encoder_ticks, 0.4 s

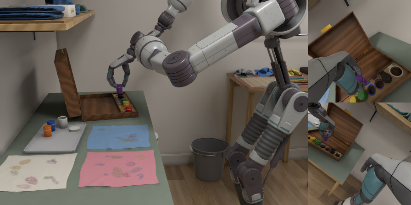R joints 11 124 -31 123 35 -9 81, 519 -528 210, -1 0 -100, 100 9 -1, 62, tips 21 2 153, 21 114 155, 8 55 93. L joints 79 9 -75 94 23 -92 75, 707 -183 123, 0 0 -100, -100 -3 0, 23, tips 21 -36 153, 30 -79 155, 5 -79 155. Torso joints 498. Base. Camera 712 1601 553, -10 -95 -29, -99 11 0
2169,3462,1693,3444,2443,1949,2968,62,21,2,153,21,114,155,8,55,93,2948,2153,1200,3114,2311,1003,2899,23,21,-36,153,30,-79,155,5,-79,155,498,0,0,2048

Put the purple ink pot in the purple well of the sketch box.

2169,3462,1693,3445,2443,1949,2968,62,21,1,153,21,114,155,8,55,93,2932,2098,1175,3063,2280,1010,2928,8,22,-48,150,29,-71,153,6,-74,154,498,0,0,2048
